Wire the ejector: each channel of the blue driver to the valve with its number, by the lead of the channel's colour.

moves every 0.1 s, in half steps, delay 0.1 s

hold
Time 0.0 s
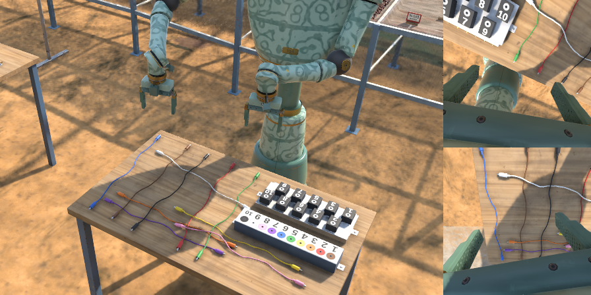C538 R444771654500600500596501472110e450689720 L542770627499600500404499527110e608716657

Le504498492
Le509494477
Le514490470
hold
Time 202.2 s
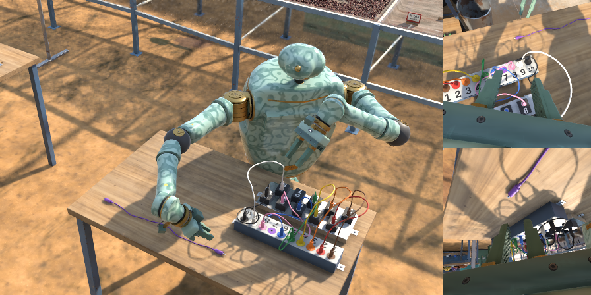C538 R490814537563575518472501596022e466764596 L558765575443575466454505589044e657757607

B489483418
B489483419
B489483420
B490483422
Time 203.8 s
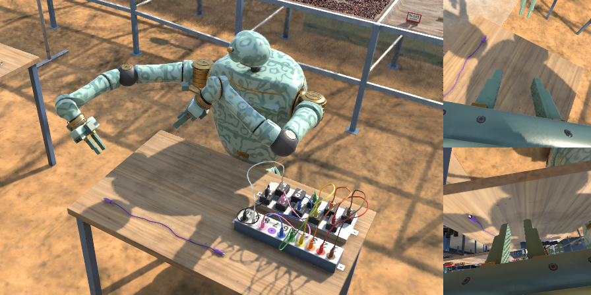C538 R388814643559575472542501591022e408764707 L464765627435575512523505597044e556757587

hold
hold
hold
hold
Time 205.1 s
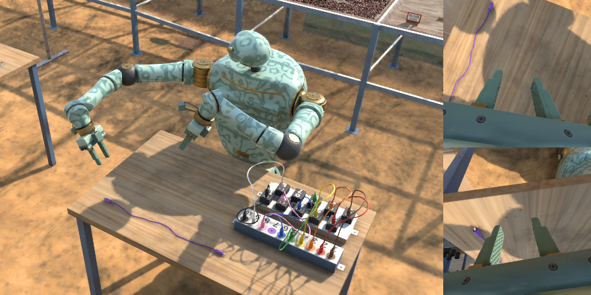C538 R391821634538591482540502592044e408763706 L472783611456590506535511593044e559759585

R512522456515498540500 L546576412479514463500
R510518455515498540500 L548572411478514461500
R508514457515498540500 L549568409476514462500e497516500
R508512457515498540500 L549564406476514462500
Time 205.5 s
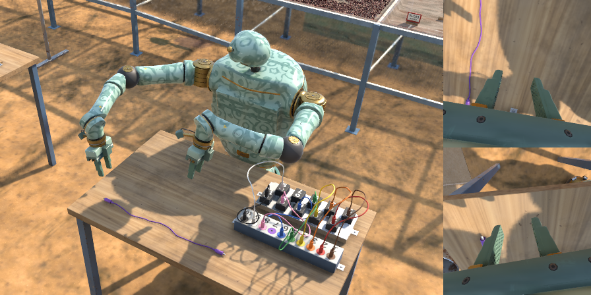C538 R394826624509599494538502592044e410761697 L482800591483598494549514586044e561761584

R510508455516498541500 L548562402476514462500
R510506453516498541500 L547556401475514461500
R510504453516498541500 L546552399475514461500
R511500451516498541500 L543548396477514460500
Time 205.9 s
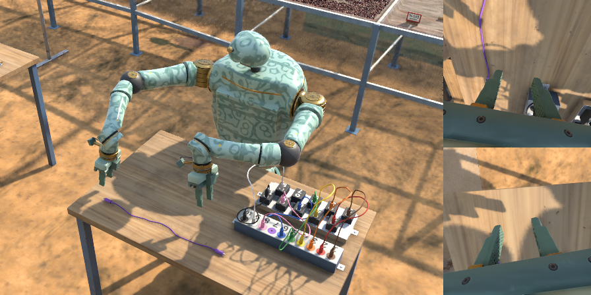C538 R396828613479598506536502593044e416758682 L492814569510597477562511578044e559765585

R513498450518498543500 L542546394475516458500
R513494450518498543500 L539540397475516461500
R514490454516498538500 L533532405476514465500
R515490464512498529500 L523522428480512473500
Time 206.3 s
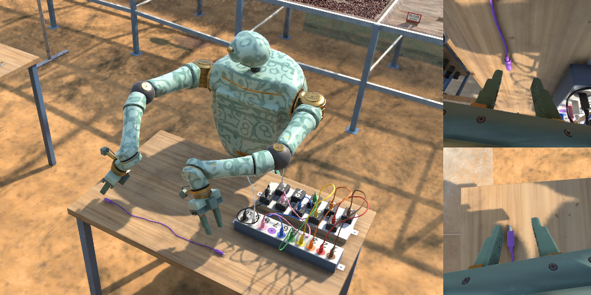C538 R398828602450584518534500594044e429758663 L501824546535585460573503569044e553772588

R509492477507498520500 L513512453486508483500
R504494489 L505502478492504491500
L499498493
R501500502
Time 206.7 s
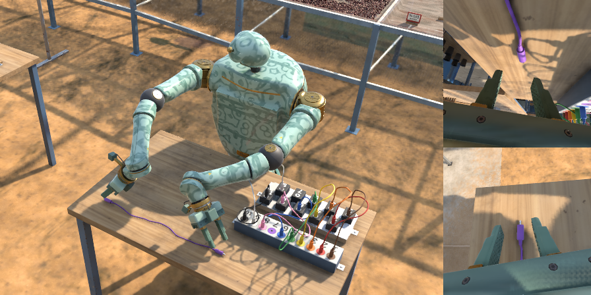C538 R399826598440577522534500594044e439761654 L504827537543577452576499565044e547776592

L498498501498502501500
hold
hold
hold
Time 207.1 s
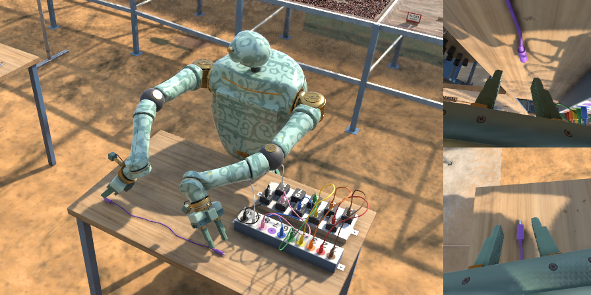C538 R400827598440577521534500594044e439761654 L504827537542576451576500565044e547776592

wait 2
L498500501
hold
L500498503
hold
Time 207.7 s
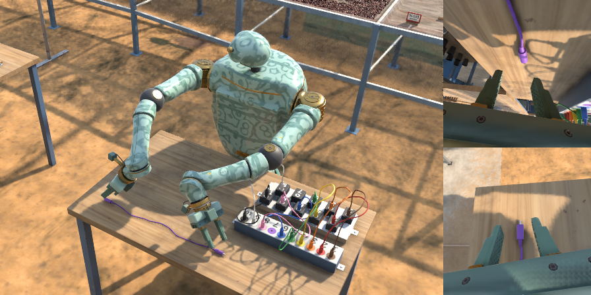C538 R400827598440577521534500594044e439761654 L503827537542576451576500565044e547776592

R501496502
R500504500500500500481 L501506502500500500483
R502520499 L501518502
R503536497 L501534502
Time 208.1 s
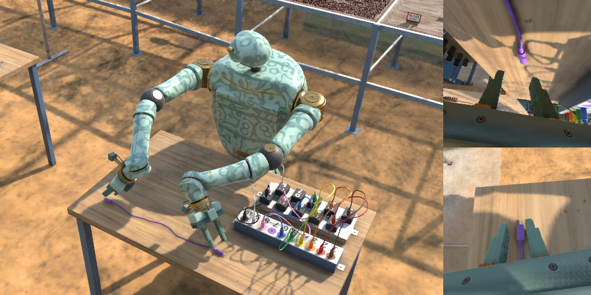C538 R399828598440577522534500594025e439761654 L504828538542577451576500565028e547776592

R503544497 L501544502498500501500
R502540499 L501540502
R500528500 L501528502
R501514502 L500514500
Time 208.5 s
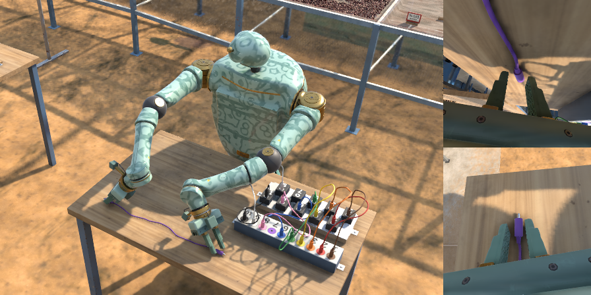C538 R400837597440577522534500594025e441768653 L504837538542576451576500565027e546781594

hold
L500500503
hold
R500498500501502502500
hold
